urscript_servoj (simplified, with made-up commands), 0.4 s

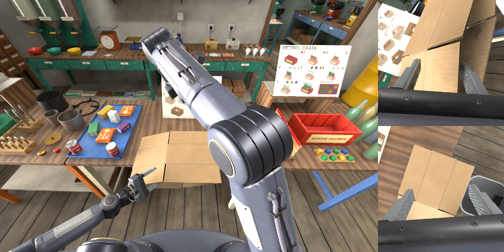R joints -57 47 -35 50 -15 100 92, 497 -4 1255, 15 -35 -92, -91 -41 0, 90. L joints 92 87 54 127 -34 -4 -150, 416 166 879, 72 -64 -28, -53 -24 -81, 65. Torso joints 577. Base. Head 0 45. Camera 54 2 1593, 71 0 -71, 0 -100 0
right: servoj([-1.0006, 0.8238, -0.6040, 0.8762, -0.2649, 1.7525, 1.6107])
right: rq_move(46)
left: servoj([1.6083, 1.5179, 0.9450, 2.2233, -0.5856, -0.0741, -2.6143])
left: rq_move(103)
set_torso([0.577])
set_base([0.000, 0.000, 0.0000])
set_head([0.0003, 0.7848])

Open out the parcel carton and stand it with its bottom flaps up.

left: servoj([1.5861, 1.4891, 0.9710, 2.2178, -0.5655, -0.0688, -2.5851])
left: rq_move(196)
set_base([0.000, 0.000, -0.0003])
